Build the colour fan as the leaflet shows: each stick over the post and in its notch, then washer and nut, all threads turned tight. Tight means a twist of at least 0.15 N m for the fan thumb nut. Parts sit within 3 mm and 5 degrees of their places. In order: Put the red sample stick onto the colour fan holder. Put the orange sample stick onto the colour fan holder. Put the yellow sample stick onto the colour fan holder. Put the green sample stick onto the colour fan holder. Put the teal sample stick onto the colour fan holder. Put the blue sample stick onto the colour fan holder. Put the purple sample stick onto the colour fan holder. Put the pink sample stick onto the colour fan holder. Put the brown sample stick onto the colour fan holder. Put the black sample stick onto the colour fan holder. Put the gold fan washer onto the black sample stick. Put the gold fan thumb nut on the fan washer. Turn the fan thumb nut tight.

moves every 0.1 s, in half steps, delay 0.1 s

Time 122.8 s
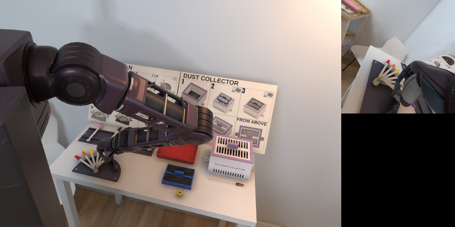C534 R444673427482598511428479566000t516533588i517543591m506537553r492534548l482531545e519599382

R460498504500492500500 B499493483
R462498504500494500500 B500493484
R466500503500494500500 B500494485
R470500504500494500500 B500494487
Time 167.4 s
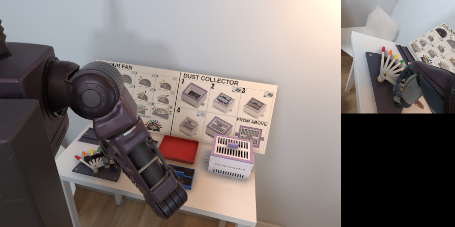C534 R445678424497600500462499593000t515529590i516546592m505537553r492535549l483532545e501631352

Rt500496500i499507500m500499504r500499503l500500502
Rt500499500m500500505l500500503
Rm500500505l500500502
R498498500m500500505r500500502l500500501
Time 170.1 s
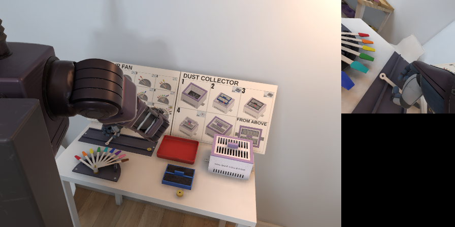C534 R441681470499600500406499533007t515525590i515554592m505536562r492534556l482533550e489617406

hold
R499506496
R499514496498498498500
R497512496
hold
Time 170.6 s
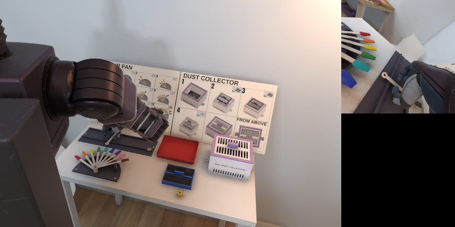C534 R442683469500600499405500532007t515525590i515554592m505536562r492534556l482533550e488617407

R498500498
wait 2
Rt500504500i501495500
hold
Ri501494500
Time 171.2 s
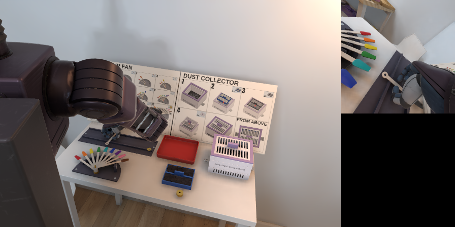C534 R441683469500600499405500532003t515528590i515551592m505536562r492534556l482533550e488617407

Rt500502500i501494500
Rt500502500i500495500
Rt500502500i501495499
Rt500499499i500499499
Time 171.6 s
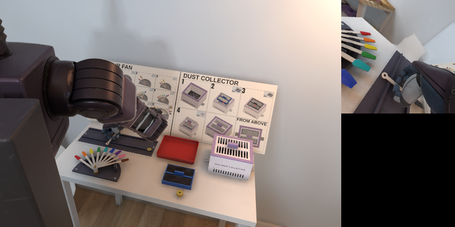C534 R441683469500600499405500532000t515529591i516546593m505536562r492534556l482533550e488617407

Rt500502498i500496497m500500499r500500499
Rt501505497i501495497m500500497r500500497l501500498
hold
Rm500500497
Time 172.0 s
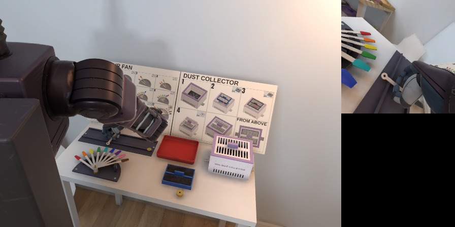C534 R441683469500600499405500532000t515529590i516545592m505536560r492534553l482533548e488617407

Ri500495497m500500497r500500498l501500498
Rr500500498
Rt500506497m500500497r500500498l500500498
hold
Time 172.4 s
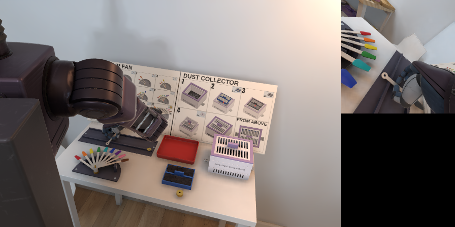C534 R441683469500600499405500532000t515529591i516545592m505536556r492534551l483533546e488617407

Rm500500498r500500498l501499499
Rt501506497l501499500
hold
hold
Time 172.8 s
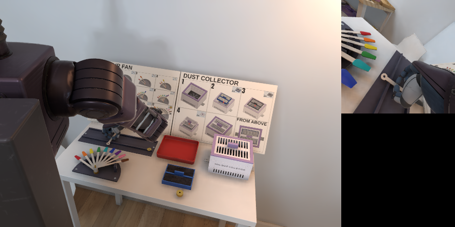C534 R441683469500600499405500532000t514529590i516545592m505536555r492533550l483532545e488617407

hold
hold
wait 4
R498494498
R498490498
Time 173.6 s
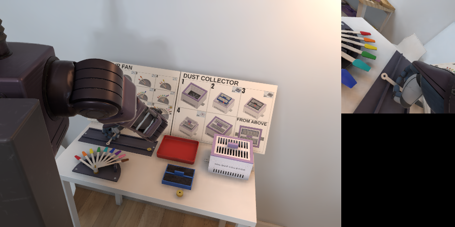C534 R441683469500600499405500532000t514529591i516545592m505536555r492533550l483532545e488617407

R500484498
R500480498
R500478498
R498480498
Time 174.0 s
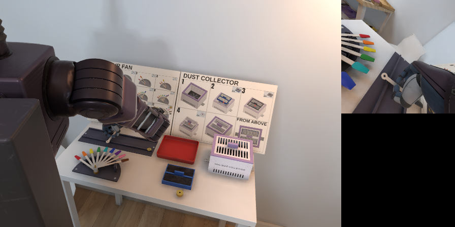C534 R441680469500600499405500532000t514529591i516545592m505536555r492533550l483532545e490617407

R498486498
hold
hold
hold
R498484492502510500500
